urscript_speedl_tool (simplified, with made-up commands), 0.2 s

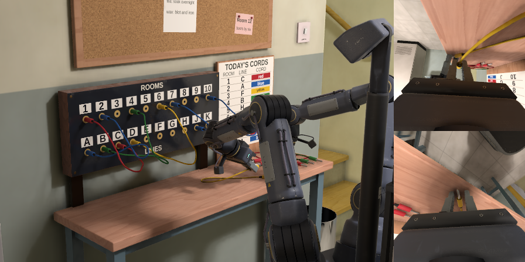R 273 614 1853, -26 97 2, -10 0 -100, 25. L 187 573 1809, 57 65 51, -67 1 75, 12. Base. Camera 630, 0 24 97, 100 0 0

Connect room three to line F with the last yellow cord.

right: speedl(in_tool([0.002, -0.001, 0.005, 0.00, 0.00, 0.00]), a=5)
right: rq_move(197)
left: speedl(in_tool([0.000, 0.000, 0.000, 0.00, 0.00, 0.00]), a=5)
left: rq_move(255)
set_base([0.000, 0.000, 0.00])
